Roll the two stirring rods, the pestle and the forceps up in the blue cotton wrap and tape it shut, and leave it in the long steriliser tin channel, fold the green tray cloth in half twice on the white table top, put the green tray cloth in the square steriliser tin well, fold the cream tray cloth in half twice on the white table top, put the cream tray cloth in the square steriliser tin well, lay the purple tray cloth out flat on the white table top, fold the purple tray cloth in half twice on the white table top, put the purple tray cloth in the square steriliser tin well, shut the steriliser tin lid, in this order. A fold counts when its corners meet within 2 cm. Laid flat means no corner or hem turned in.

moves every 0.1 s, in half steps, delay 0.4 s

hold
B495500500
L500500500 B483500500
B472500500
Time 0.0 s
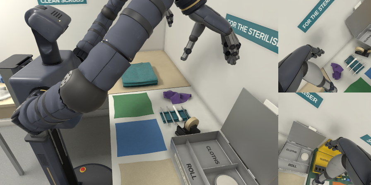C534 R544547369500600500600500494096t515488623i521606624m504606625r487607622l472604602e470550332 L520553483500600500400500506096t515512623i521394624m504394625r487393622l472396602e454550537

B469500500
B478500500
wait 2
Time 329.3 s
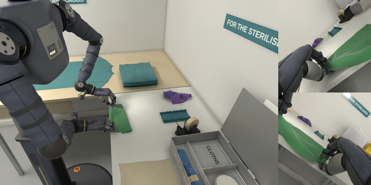C534 R455683438556581518577441525011t515533624i521559626m504559626r488560622l472562609e426619355 L452678488542591501409542498001t516459623i521444624m504443625r487448622l472446609e427591543

Ri500493498m500494499r500494499l500494500
Rt500505500m500495500r500495500l501494500
Rt500507500m500496500l501495500
Rt501506498i499497499m500499499
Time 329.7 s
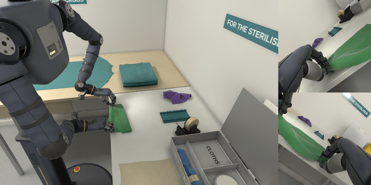C534 R455683438556581518577441525000t515538624i521553626m504552626r488553622l472556609e426619355 L452678488542591501409542498001t516459623i521444624m504443625r487448622l472446609e427591543

R500500500t501511496i498494498m500497498
Rt501513495i498492497m501495497
hold
Rm501496498
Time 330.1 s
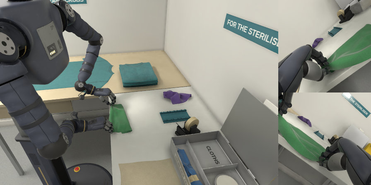C534 R455683438556581518577441525000t514539626i522550626m504549627r487547622l473550610e426619355 L452678488542591501409542498001t516459623i521444624m504443625r487448622l472446609e427591543

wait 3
R504488500 L502494500
R508478501498500502500 L506488501
R512474501498500504500 L508486501
R512474501498500504500 L508486501500500498500
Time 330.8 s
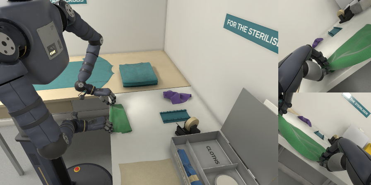C534 R455683438556581518577441525000t514539625i521550625m504549626r488547622l473548609e426619355 L452678488542591501409542498001t516459623i521444624m504443625r487448622l472446609e427591543

R512472501498500504500 L508484501
R512472503 L508484501
R512470503500500502500 L508482501
R512468503498500504500 L510480501500500498500
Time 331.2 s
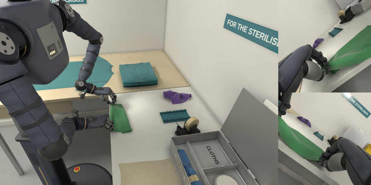C534 R457679438555582518578442526000t514539625i521550625m504549626r488547622l473548609e428618353 L453676488542591501409542497001t516459623i521444624m504443625r487448622l472446609e427590544

R516464502498500504500 L512478503e507486507
R518462502 L512474503e507482509
R520458502498500502500e523488494 L514468503500500498500e503478512
R522456504e526486495 L516464502
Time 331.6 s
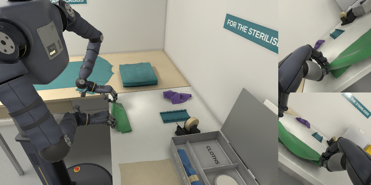C534 R459673438553583517579445526000t514539625i521550625m504549626r488547622l473548609e430616350 L454672488543590501410543497001t516459623i521444624m504443625r487448622l472446609e427587545

R523452506500500502500e521488494 L518460502500500498500
R523450506500500502500e519488494 L519460504500500498500
R524450504500500502500e522486496 L521458504500500498500
R524450504500500502500e522486498 L521458504500500498500
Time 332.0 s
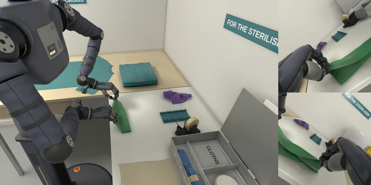C534 R463665439551585516580447527000t514539625i521550625m504549626r488547622l473548609e434614348 L457666489544590501410544497001t516459623i521444624m504443625r487448622l472446609e429583548

R525452505e522488500 L521458504500500496500
R525450505e522488502 L518458502
R522450504498500502500e520486502 L518456502500500498500
R521450504e520486502 L519454504500500498500
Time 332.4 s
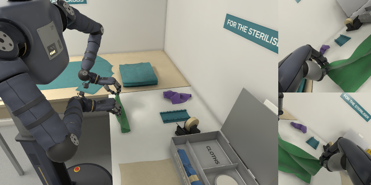C534 R469654440549586516581448527000t514539625i521550625m504549626r488547622l473548609e439611347 L462657489545589501411545497001t516459623i521444624m504443625r487448622l472446609e428577551

R521448504e521486504 L519452504500500496500
R521448504e521486504 L516452502
R519450504e521486506 L516450502502500496500
R519450504e521486506 L516452502
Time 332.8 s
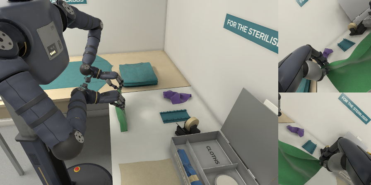C534 R474643441548586516582450527000t514539625i521550625m504549626r488547622l473548609e444608346 L466648490547588501412547497001t516459623i521444624m504443625r487448622l472446609e427571555

R516458502e517488504 L514462503500500498500
R512470501e513492505 L508472501500500498500
Re506496503 L504484500
R502496500
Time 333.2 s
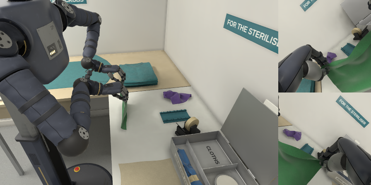C534 R478632442548587515582450527000t514539625i521550625m504549626r488547622l473548609e448605347 L470637491549587502413549497001t516459623i521444624m504443625r487448622l472446609e425564557

R500500500
L500500500
hold
hold
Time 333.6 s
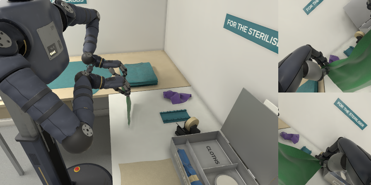C534 R481625442548587515582450527000t514539625i521550625m504549626r488547622l473548609e451603348 L472630491550587502413550498001t516459623i521444624m504443625r487448622l472446609e423560559

hold
hold
hold
hold
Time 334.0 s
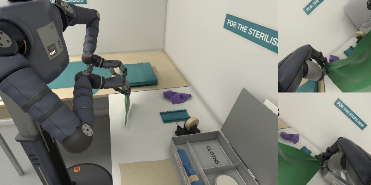C534 R481625442548587515582450527000t514539625i521550625m504549626r488547622l473548609e451603348 L472630491550587502413550498001t516459623i521444624m504443625r487448622l472446609e423560559

hold
hold
hold
hold
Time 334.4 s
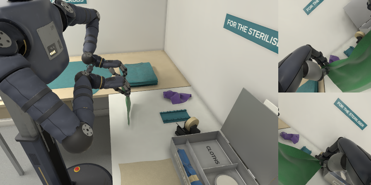C534 R481625442548587515582450527000t514539625i521550625m504549626r488547622l473548609e451603348 L472630491550587502413550498001t516459623i521444624m504443625r487448622l472446609e423560559

hold
hold
hold
hold
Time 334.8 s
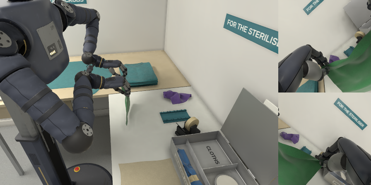C534 R481625442548587515582450527000t514539625i521550625m504549626r488547622l473548609e451603348 L472630491550587502413550498001t516459623i521444624m504443625r487448622l472446609e423560559

hold
hold
hold
hold
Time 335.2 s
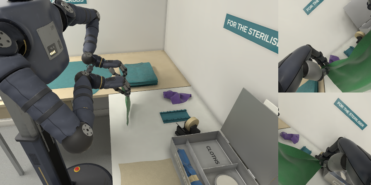C534 R481625442548587515582450527000t514539625i521550625m504549626r488547622l473548609e451603348 L472630491550587502413550498001t516459623i521444624m504443625r487448622l472446609e423560559

hold
hold
hold
hold
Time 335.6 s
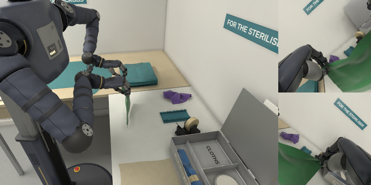C534 R481625442548587515582450527000t514539625i521550625m504549626r488547622l473548609e451603348 L472630491550587502413550498001t516459623i521444624m504443625r487448622l472446609e423560559

hold
hold
hold
hold
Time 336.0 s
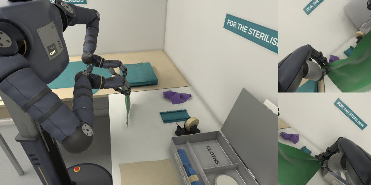C534 R481625442548587515582450527000t514539625i521550625m504549626r488547622l473548609e451603348 L472630491550587502413550498001t516459623i521444624m504443625r487448622l472446609e423560559

R500498500500500502500 L500512500500500502500
R500496500498500504500 L500524500498500504500
R502496500498500504500 L504528500499500506500
R508498501499500506500 L508526501501500506500
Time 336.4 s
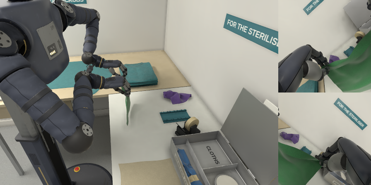C534 R481625442548587515582450527000t514539625i521550625m504549626r488547622l473548609e451603348 L472630491550587502413550498001t516459623i521444624m504443625r487448622l472446609e423560559

R521502504497500508500 L521520504501500508500
R533506507497500510500 L533514505499500512500
R539510508497500512500 L539512506499500512500
R539510508495500511500 L539510508499500512500
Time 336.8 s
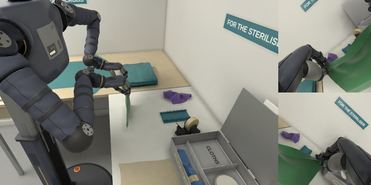C534 R481624442545588515584452527000t514539625i521550625m504549626r488547622l473548609e452602348 L473635491547588501412547497001t516459623i521444624m504443625r487448622l472446609e424561558

R537512506495500511500e517484508 L537510506499500512500
R535514506497500510500e517484506 L535514506499500510500
R535516504497500508500 L535516506499500510500
R533520505497500508500 L533518505501500510500
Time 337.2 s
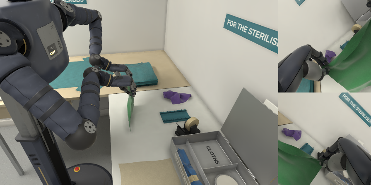C534 R488626444538592512587460529000t514539625i521550625m504549626r488547622l473548609e454601349 L480639492540592501408540497001t516459623i521444624m504443625r487448622l472446609e426561558

R533520507499500508500 L533520505501500508500
R533522507499500508500 L533522505499500508500
R531522505497500506500 L531524505499500508500
R529524505499500506500 L529524507501500506500
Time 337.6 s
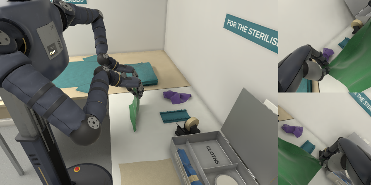C534 R496630445531595509590468530000t514539625i521550625m504549626r488547622l473548609e457598351 L487643494532595501405532497001t516459623i521444624m504443625r487448622l472446609e429560557

R525526505499500506500 L527524505500500504500
R522526504498500504500e507496509 L522526504500500504500e523508490
R521526504498500502500e505496508 L521528504500500504500
R520530502e501500508 L518528502
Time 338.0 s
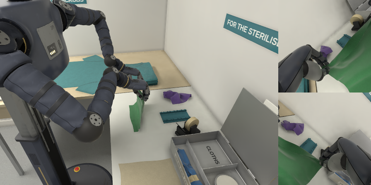C534 R503635446525596508592474530000t514540625i521550625m504549626r488547622l473548609e459597353 L494648495526597501403526497001t516459623i521444624m504443625r487448622l472446609e432561556

R518530502500500502500 L516528502500500502500
R517528504500500502500 L516528502500500502500
R515524505500500502500 L517526504500500502500
R512522501 L514522503
